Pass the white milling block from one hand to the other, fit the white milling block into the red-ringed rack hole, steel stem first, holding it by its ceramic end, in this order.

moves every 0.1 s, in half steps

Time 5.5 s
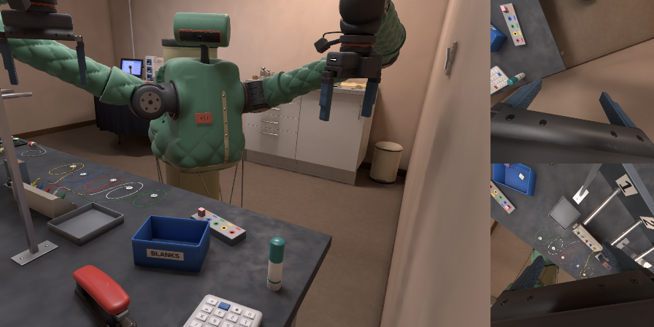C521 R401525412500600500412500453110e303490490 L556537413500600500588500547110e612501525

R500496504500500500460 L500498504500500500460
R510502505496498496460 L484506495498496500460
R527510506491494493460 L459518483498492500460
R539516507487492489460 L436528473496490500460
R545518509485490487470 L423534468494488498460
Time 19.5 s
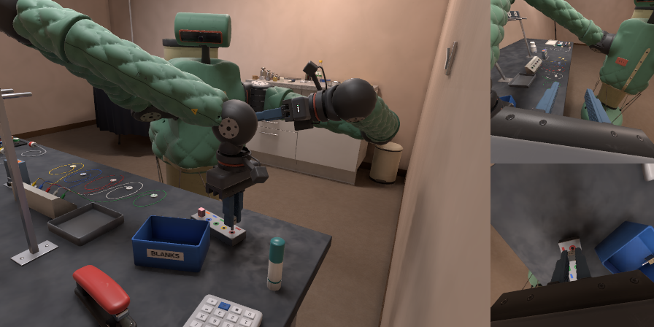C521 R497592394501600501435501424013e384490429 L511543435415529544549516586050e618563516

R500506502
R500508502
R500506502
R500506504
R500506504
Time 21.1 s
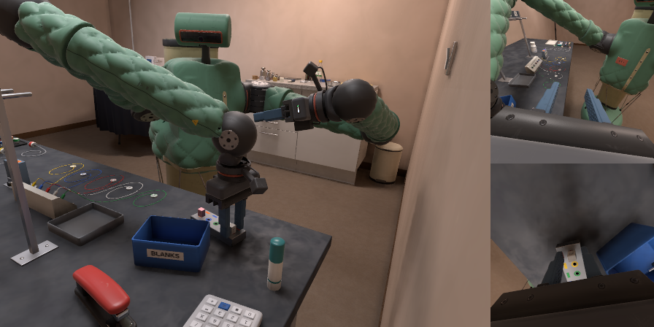C521 R497597394500600501435501424034e385492428 L511543435415529544549515586050e618564516

R500482504
R500470504498500500526
R502454502
R502440502
R500432502
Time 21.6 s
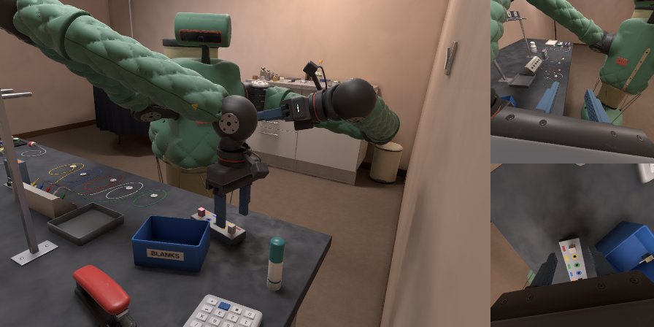C521 R497588394501600500435500424060e383488431 L511543435415529544549516586050e618563516

R500430502
R500440504
R500450504
R500472502
hold
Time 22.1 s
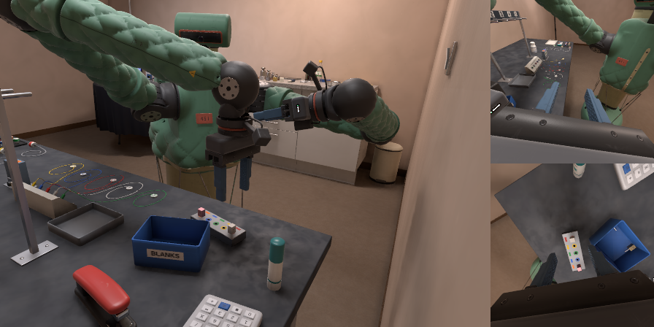C521 R497575394501600500435500424060e381483434 L511543435415529544549516586050e618563516

hold
hold
R500496504
hold
hold
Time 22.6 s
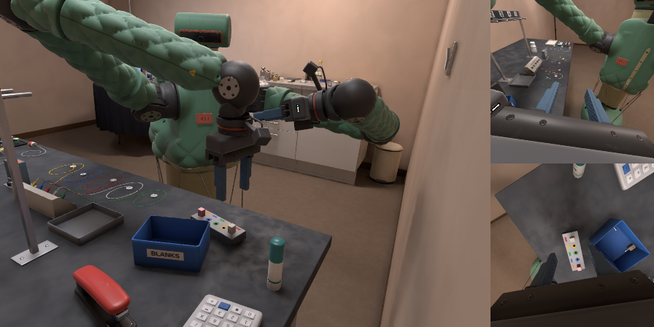C521 R497575394501600500435500424060e381483434 L511543435415529544549516586050e618563516

hold
hold
hold
hold
hold
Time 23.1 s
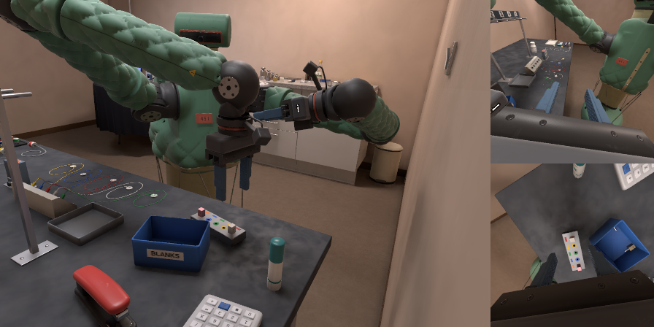C521 R497575394501600500435500424060e381483434 L511543435415529544549516586050e618563516

done
